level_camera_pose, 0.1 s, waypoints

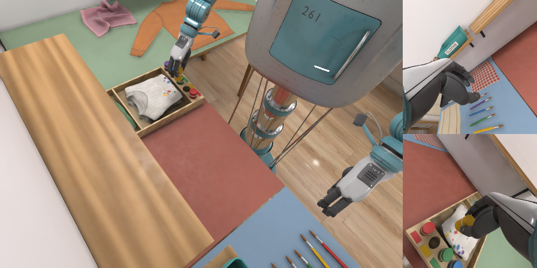R -7 689 692, -3 100 -2, -58 -3 -82, 25, tips 15 26 124, 21 66 125, 4 66 125. L 357 532 168, -5 100 -6, 69 8 72, 28, tips 15 -25 124, 21 -68 125, 4 -69 125. Base. Camera 866, 10 85 52, 99 -11 0
R498672423497600498442497418025t500500500i500500500m500500500 L589633292495600494569508572028t500500500i500500500m500500500 B500500500

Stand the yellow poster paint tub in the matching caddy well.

R506684429498600499439498420010t501515496i499490497m500494498 L589633292494600493569509572028i500499500m500499500
